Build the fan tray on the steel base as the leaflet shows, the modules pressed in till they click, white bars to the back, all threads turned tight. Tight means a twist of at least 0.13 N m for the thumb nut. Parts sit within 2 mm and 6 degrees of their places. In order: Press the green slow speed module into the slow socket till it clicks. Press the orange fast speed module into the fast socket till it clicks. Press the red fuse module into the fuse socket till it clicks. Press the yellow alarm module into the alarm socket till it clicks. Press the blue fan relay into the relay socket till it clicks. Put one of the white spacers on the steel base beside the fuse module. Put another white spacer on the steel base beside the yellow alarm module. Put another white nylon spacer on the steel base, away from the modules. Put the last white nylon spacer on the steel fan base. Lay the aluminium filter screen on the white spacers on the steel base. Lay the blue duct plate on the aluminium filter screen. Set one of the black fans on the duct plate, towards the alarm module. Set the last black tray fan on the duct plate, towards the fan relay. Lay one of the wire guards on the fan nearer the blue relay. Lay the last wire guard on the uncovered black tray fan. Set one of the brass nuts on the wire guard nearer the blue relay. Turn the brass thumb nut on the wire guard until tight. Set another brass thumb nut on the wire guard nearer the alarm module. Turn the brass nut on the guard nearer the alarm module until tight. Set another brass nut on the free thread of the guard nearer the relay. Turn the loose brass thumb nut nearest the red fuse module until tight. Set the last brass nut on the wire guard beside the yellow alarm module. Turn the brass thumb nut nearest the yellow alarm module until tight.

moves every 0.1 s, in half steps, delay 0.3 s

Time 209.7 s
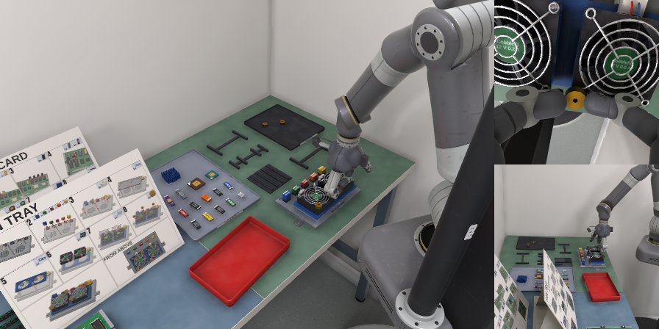C539 R565705471500600500563500578015t500479659i530624657m500517660r470625657e581561408

Ri500492506r500492506
Ri500492506m500468478r500492506
Ri500492506r500492506
Ri500492505r500492505
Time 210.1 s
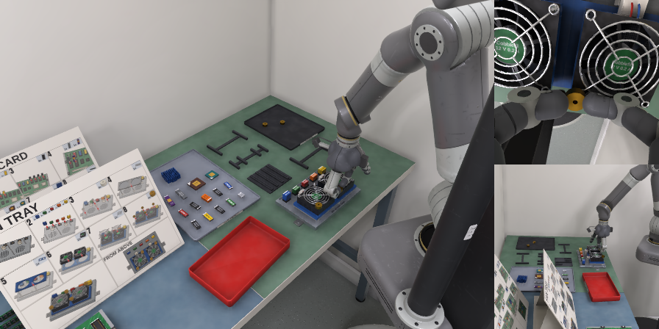C539 R564705471500600500563500578011t500481657i530618663m500515659r470618662e581561408

Ri500492505r500492505
R500500500500506500500i500493504r500492505
R500500500500528500500i500492504r500492505
R500500500500554500500
